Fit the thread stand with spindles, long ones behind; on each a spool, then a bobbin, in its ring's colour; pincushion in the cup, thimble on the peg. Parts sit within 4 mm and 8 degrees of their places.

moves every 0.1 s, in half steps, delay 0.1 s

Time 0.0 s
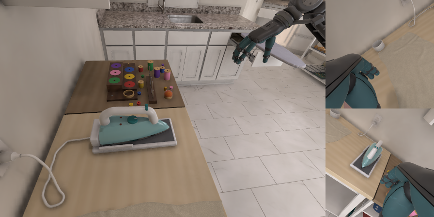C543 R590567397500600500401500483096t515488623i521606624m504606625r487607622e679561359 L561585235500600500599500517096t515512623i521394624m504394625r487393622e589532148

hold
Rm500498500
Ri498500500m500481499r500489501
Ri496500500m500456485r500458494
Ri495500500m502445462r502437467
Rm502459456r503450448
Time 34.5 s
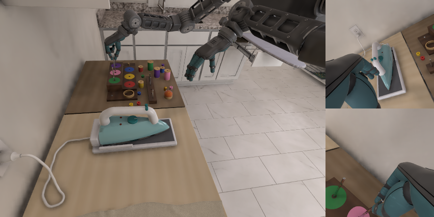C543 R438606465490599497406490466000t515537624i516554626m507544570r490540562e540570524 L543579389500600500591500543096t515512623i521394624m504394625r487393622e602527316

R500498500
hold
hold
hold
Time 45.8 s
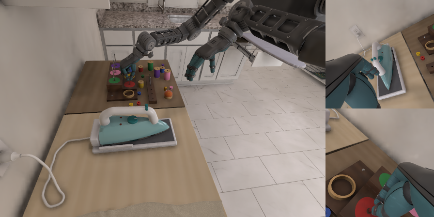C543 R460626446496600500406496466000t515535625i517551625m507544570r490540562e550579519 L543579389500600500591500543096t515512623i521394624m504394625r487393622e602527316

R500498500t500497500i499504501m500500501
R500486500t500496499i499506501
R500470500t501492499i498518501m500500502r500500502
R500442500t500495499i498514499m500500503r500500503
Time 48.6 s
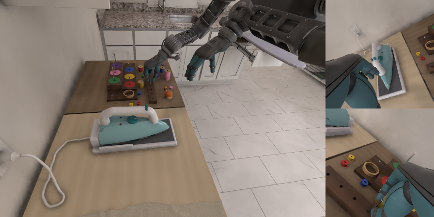C543 R491627447490599497407489465007t515531624i515562625m507544574r490540566e568581534 L543579389500600500591500543096t515512623i521394624m504394625r487393622e602527316

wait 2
Rt500505500i501495500
hold
Rt500505500i501495500
Rt500505500i500495500
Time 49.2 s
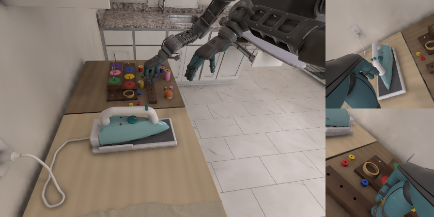C543 R491627447490599497407489465000t515535624i516558626m507544574r490540566e568581534 L543579389500600500591500543096t515512623i521394624m504394625r487393622e602527316

Rt500504500i500495500
R502500501t500505500i501494500
Rt500502499i500496499
Rt501504498i501496498m500500498r500500498
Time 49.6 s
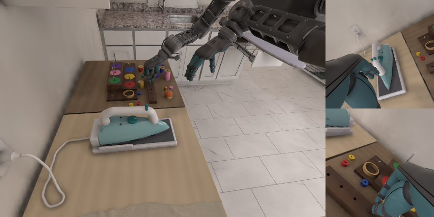C543 R491627447490599497407489465000t515538625i516555626m507544574r490540566e569581534 L543579389500600500591500543096t515512623i521394624m504394625r487393622e602527316

Rm500500497r500500497
R500498500m500500497
R500486500t500503499m500500497r500501498
R497472501
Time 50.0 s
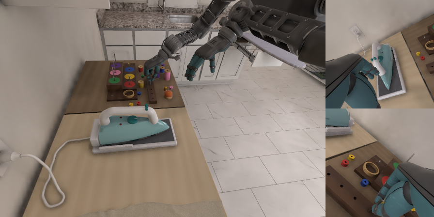C543 R491626447490599497407489465000t515538624i517555626m507544571r490541563e568581535 L543579389500600500590500543096t515512623i521394624m504394625r487393622e602527316

R497456501
R496446502
R481454512
R461470523
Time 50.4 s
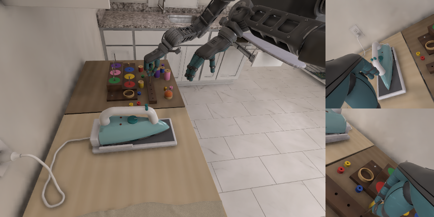C543 R490616448490599497407489465000t515538624i517555625m507544569r490541562e566579536 L543579389500600500591500543096t515512623i521394624m504394625r487393622e602527316

R438486537
R421496546
R415504549
R415508549
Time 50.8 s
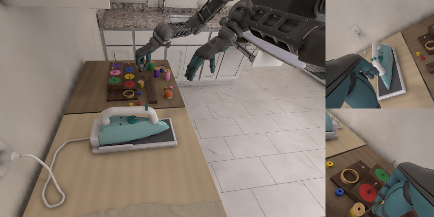C543 R474615457490599497407490466000t515538624i517555625m507544569r490541562e559575538 L543579389500600500591500543096t515512623i521394624m504394625r487393622e602527316

R421514546
R430516542
R448516532
R467514520
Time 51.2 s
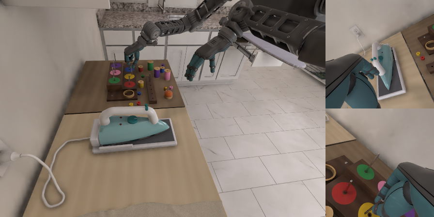C543 R460618466490599497407490466000t515538624i517555625m507544569r490541562e554572538 L543579389500600500590500543096t515512623i521394624m504394625r487393622e602527316

R485512510
R492508505
hold
hold
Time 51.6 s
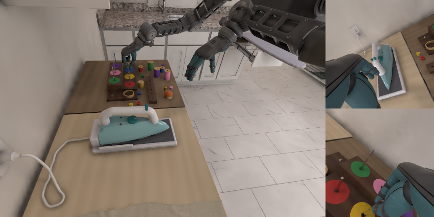C543 R457620468490599497407489466000t515538624i517555625m507544569r490541562e553572538 L543579389500600500591500543096t515512623i521394624m504394625r487393622e602527316

hold
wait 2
R500504500
R502510501
R502510501
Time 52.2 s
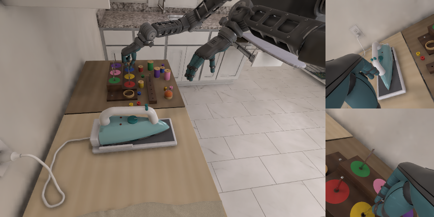C543 R457621468490599497407489466000t515538624i517555625m507544569r490541562e554572538 L543579389500600500591500543096t515512623i521394624m504394625r487393622e602527316

R500508500
R498506499t501504499i500497499r500500499
R500506500
hold
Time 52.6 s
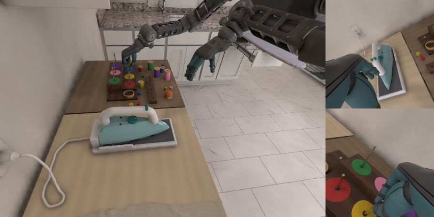C543 R457622468490599497407489466000t515538624i516555625m507544569r490541561e554572537 L543579389500600500590500543096t515512623i521394624m504394625r487393622e602527316

hold
hold
R498508499501500498500
R499516497504500498500
R499520497504500498500
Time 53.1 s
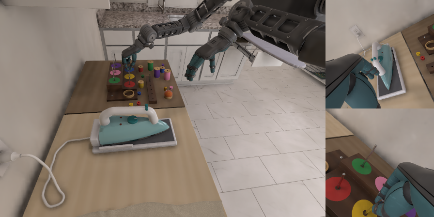C543 R457623468490600498407490466000t515538624i516555625m507544569r490541561e553573536 L543579389500600500590500543096t515512623i521394624m504394625r487393622e602527316

R499520497
R500514500
hold
hold
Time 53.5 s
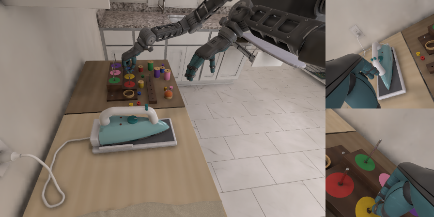C543 R457627467491600499407491466000t515538624i516555625m507544569r490541561e553574535 L543579389500600500590500543096t515512623i521394624m504394625r487393622e602527316

Rt500502500i500498500
Rt500499500i500499500
R500500500t500498500i500502500
R500498500t500496500i499504500
R500484500t500494500i499507500m500500501r500500501
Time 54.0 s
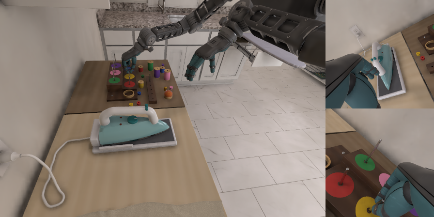C543 R457627468491600499407491466000t515536624i516556626m507544569r490541561e553574535 L543579389500600500591500543096t515512623i521394624m504394625r487393622e602527316

R499466502t500496500m500500502r500499503
R499438502r500499504e486480520
R499416502m500500502
R498400499m499500502r500500502
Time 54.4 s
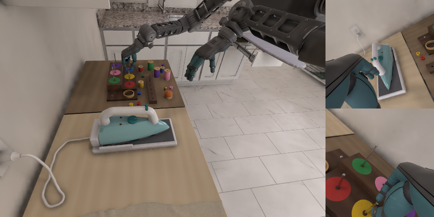C543 R457617468491600499407491466006t515532624i515562626m507544571r490540565e551570539 L543579389500600500590500543096t515512623i521394624m504394625r487393622e602527316

R501394498m499500502
R504392498m500500502
R511396497
R525412494
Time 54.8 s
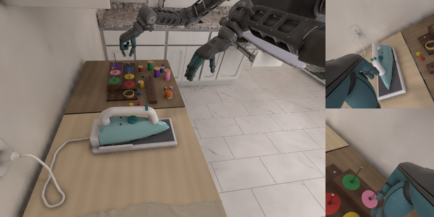C543 R458595467491600499406491466006t515532624i515562626m506544574r490540566e547565541 L543579389500600500591500543096t515512623i521394624m504394625r487393622e602527316

R539434489
R554466484
R565498481497500501500
R573534479
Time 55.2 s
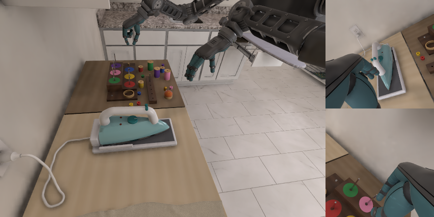C543 R467583464491600499406491466006t515532624i515562626m507544574r490540566e548564544 L543579389500600500591500543096t515512623i521394624m504394625r487393622e602527316

R576560478
R569578478
R558586481
R546594486
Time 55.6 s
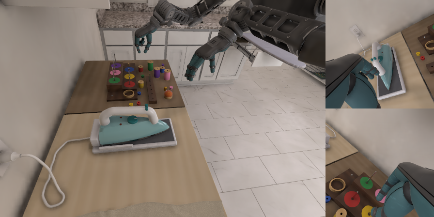C543 R482597460490600498407490466006t515532624i515562626m507544574r490540566e558569546 L543579389500600500590500543096t515512623i521394624m504394625r487393622e602527316

R538598488e542520500
R526600492499500502500e535518496
R512592496
R505572499
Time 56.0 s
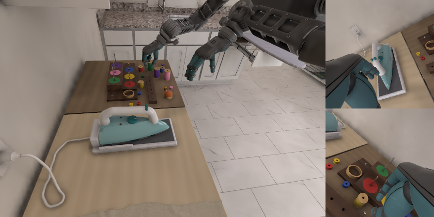C543 R489617458490599497407490465006t515532624i515562626m507544574r490540566e566573545 L543579389500600500591500543096t515512623i521394624m504394625r487393622e602527316

R500546500
R499528502
R500516500
hold
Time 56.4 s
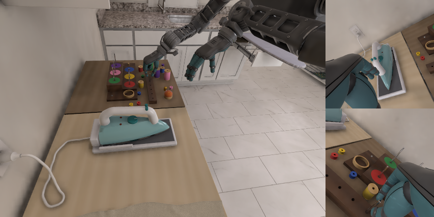C543 R489626458490599497407490465006t515532624i515562626m507544574r490540566e568575543 L543579389500600500591500543096t515512623i521394624m504394625r487393622e602527316

hold
hold
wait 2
Rt500505500i501493500
R501500498
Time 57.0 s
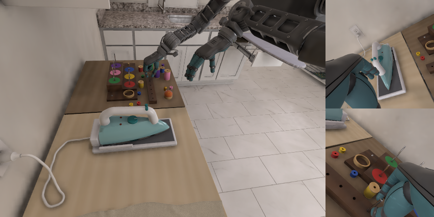C543 R489627458490599497407489465005t515533624i515561626m507544574r490540566e568575543 L543579389500600500591500543096t515512623i521394624m504394625r487393622e602527316

Ri501493499
Rt500504500i501493499
Rt500504500
Rt500502499i500498499
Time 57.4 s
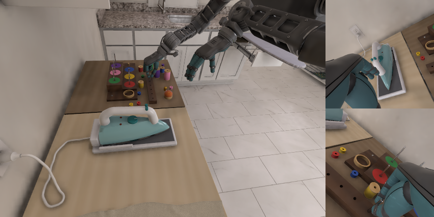C543 R490627457490599497407489465000t515537625i516554626m507544574r490540566e568575543 L543579389500600500590500543096t515512623i521394624m504394625r487393622e602527316

Rt500503498i500497498m500500498r500500498
Rm500500497r500500497
Rt500505499i500495499m500500497
R500498500m500500497r500500498
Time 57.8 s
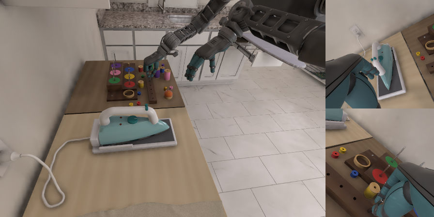C543 R490627457490599497407489465000t515537624i516554625m507544572r490540563e568575543 L543579389500600500590500543096t515512623i521394624m504394625r487393622e602527316

R500486500
R500470500
R497452501
R493444508
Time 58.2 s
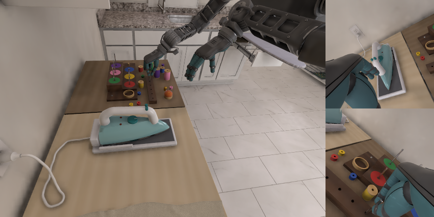C543 R489621457490599497407489465000t515537624i516554626m507544570r490540562e567574544 L543579389500600500591500543096t515512623i521394624m504394625r487393622e602527316

R473456526
R451474543
R432490559
R422498567
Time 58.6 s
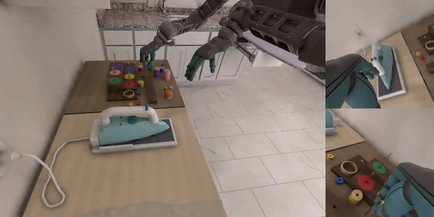C543 R480615465490599497407490465000t515537624i516554626m507544570r490540562e563569548 L543579389500600500591500543096t515512623i521394624m504394625r487393622e602527316

R417504572
R418508570
R422512567e470470510
R427514563
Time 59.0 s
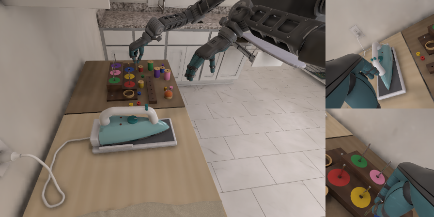C543 R463616480490599497407490466000t515537624i516554626m507544570r490540562e557562552 L543579389500600500590500543096t515512623i521394624m504394625r487393622e602527316

R443516548
R465516530
R482512515
R490508508
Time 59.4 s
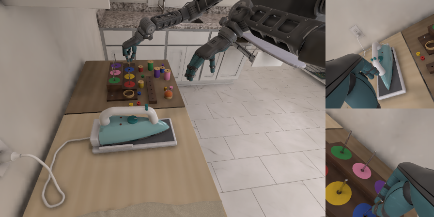C543 R454619488490599497407490466000t515537624i516554626m507544570r490540562e554560552 L543579389500600500590500543096t515512623i521394624m504394625r487393622e602527316

R495504504
hold
hold
hold
Rt502505499i501496499r500501499
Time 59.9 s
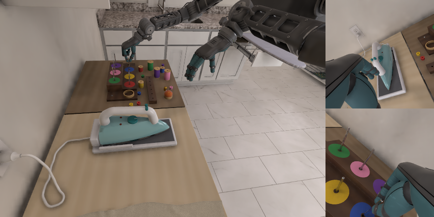C543 R454619489490599497407489466000t515537624i516554626m507544570r490540562e554560551 L543579389500600500590500543096t515512623i521394624m504394625r487393622e602527316

hold
hold
hold
R500504500
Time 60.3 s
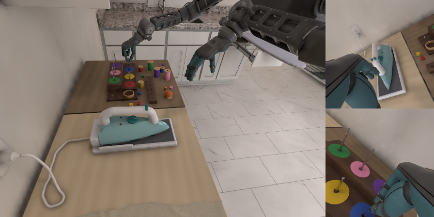C543 R454619489490599497407489466000t516537625i517554626m507544570r490541561e554560551 L543579389500600500591500543096t515512623i521394624m504394625r487393622e602527316

R498508499
R498508499
R498506499
R499506502
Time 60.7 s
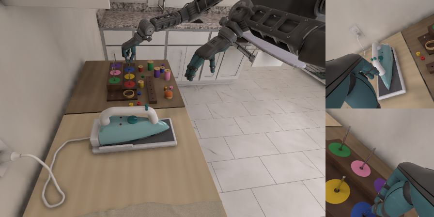C543 R454621488490599498407490466000t516537625i517554626m507544570r490541561e554561551 L543579389500600500590500543096t515512623i521394624m504394625r487393622e602527316

R500506500
R500504500
hold
hold
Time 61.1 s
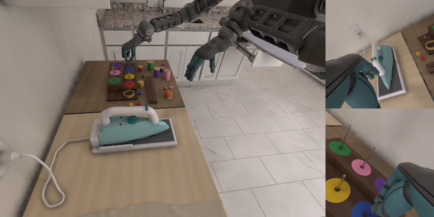C543 R454622488490599498407490466000t516537625i517554626m507544570r490541561e554561550 L543579389500600500590500543096t515512623i521394624m504394625r487393622e602527316

R502508501497500501500
R502516504
R502522504497500501500
R500518500
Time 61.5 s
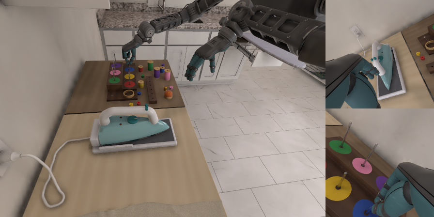C543 R454624489489599496407489466000t516537625i517554626m507544570r490541561e555562550 L543579389500600500591500543096t515512623i521394624m504394625r487393622e602527316

R498512499t500504499i501495498
hold
hold
hold
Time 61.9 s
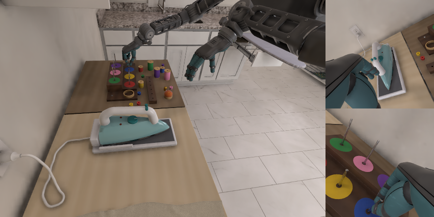C543 R454626489489599496407488466000t516537625i517554626m507544570r490541561e555563550 L543579389500600500590500543096t515512623i521394624m504394625r487393622e602527316

Rt500502499i500498499
Rt501500500i500500501
Rt500498500i500502500
R500498500t500496500i500504500
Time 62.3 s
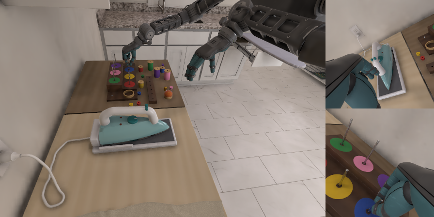C543 R454626489489599496407488466000t516536625i517555626m507544570r490541561e555563550 L543579389500600500591500543096t515512623i521394624m504394625r487393622e602527316

R500486500t500489500i499511499m500500501r500500501
R500472500t500487500i499515500m500500503r500499503
R499458502t500491500i499511500m500500502r500499504
R501448503t499496500m500500502
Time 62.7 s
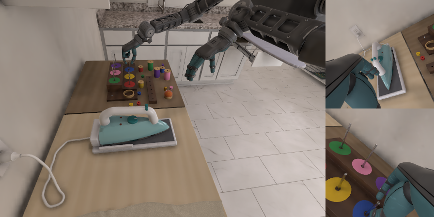C543 R454621489489599496407488466017t516524625i516569626m507544572r490541564e554561551 L543579389500600500591500543096t515512623i521394624m504394625r487393622e602527316

R500444500i499501500m500500502
R500446500r500500501
R500454500
R500466500
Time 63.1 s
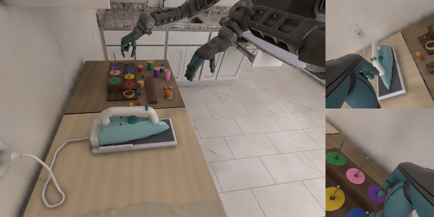C543 R454610489489599496407488466019t515523625i515570626m507544574r490540566e553556555 L543579389500600500591500543096t515512623i521394624m504394625r487393622e602527316

R500482500
hold
hold
hold
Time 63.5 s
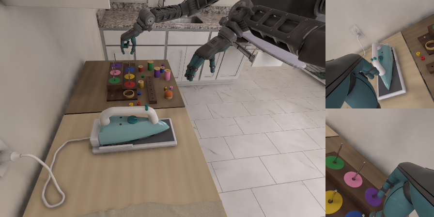C543 R454607489489599496407488466019t515523625i515570626m507544574r490540566e553555555 L543579389500600500590500543096t515512623i521394624m504394625r487393622e602527316

hold
hold
hold
hold
Ri500501500
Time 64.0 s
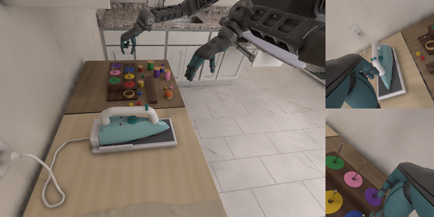C543 R454607489489599496407488466019t515523625i515570626m507544574r490540566e553555555 L543579389500600500591500543096t515512623i521394624m504394625r487393622e602527316

Rt500496501i500506501m499500506
Rt500485501i500518501m498506525
Rt500473500i503526500m498530545
Rt500472498i506525498m498550542
Rt500479497i508516498m499551524
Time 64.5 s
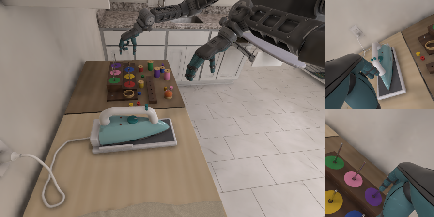C543 R454607489489599496407488466070t515498626i518596626m503570619r490540566e553555555 L543579389500600500591500543096t515512623i521394624m504394625r487393622e602527316

Ri506509498m503535506
Ri503504499m503517500
hold
R503498502t500506501i500493500m501492500
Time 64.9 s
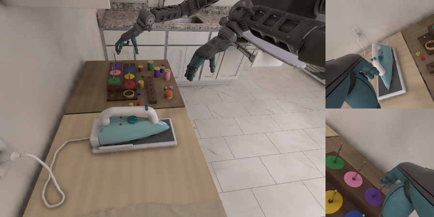C543 R454607489489599496407488466096t515488623i524605625m506605625r490540566e553555555 L543579389500600500591500543096t515512623i521394624m504394625r487393622e602527316

R513494506501500498500t500511501i500488501m500488500
R528494512t500515501i500488500m500488500
R554506523503500495500t500512500i500490500m500489500
R575520534504500493500t500502500i500499500m500498500
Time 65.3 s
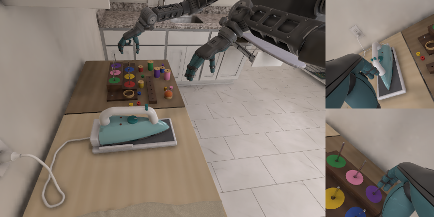C543 R460607491491600497407490466073t515503624i523590625m507591625r490540566e556551560 L543579389500600500591500543096t515512623i521394624m504394625r487393622e602527316

R587532538504500493500t500508500i500495500m500494500r500500498
R588540536504500493500t500504500i500499500m500499500r500499500e550460542
R586544535503500490500t500509500i500496500m500496500r500500499e550472533
R575544534504500493500t500499500i501500500m500499500r500500501e552488522
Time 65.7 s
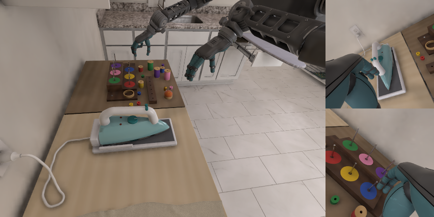C543 R478615499496600499406496465063t515509624i523587626m506587625r490540565e567544568 L543579389500600500591500543096t515512623i521394624m504394625r487393622e602527316

R556536524503500495500t500498500i500499500e541500513
R536526514502500497500
R516518508
R510512503501500498500
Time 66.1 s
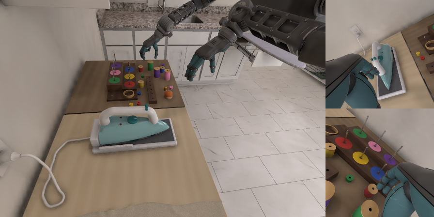C543 R487621502499600501406499465064t515508625i524586626m506586625r490540566e574544570 L543579389500600500590500543096t515512623i521394624m504394625r487393622e602527316

hold
hold
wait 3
R498508499t500507500i500494500m500493500
R499516497498500499500t500511500i500489500m500488500
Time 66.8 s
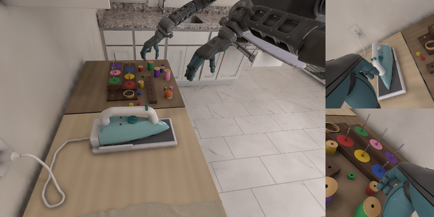C543 R488622502499600501406500465064t515508624i524586626m506586625r490540566e574545570 L543579389500600500591500543096t515512623i521394624m504394625r487393622e602527316

R501522498t500511500i500489500m500488500
R501526498t500510500i500489500m500489500
R500524500t500504500i500494500m500495500
R500520500t500503500i500495500m500497500
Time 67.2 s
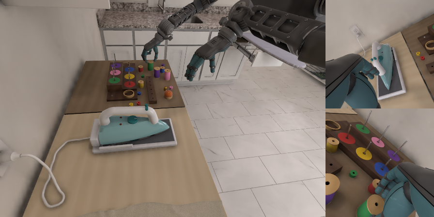C543 R488626502500600500406500465037t515520625i524572626m506572626r490540566e574548568 L543579389500600500590500543096t515512623i521394624m504394625r487393622e602527316

Rt500502499m500498499
Rt501509498i500495499m500495498r500500498
Rt501515497i499492498m500493498r500500497
Ri499493498
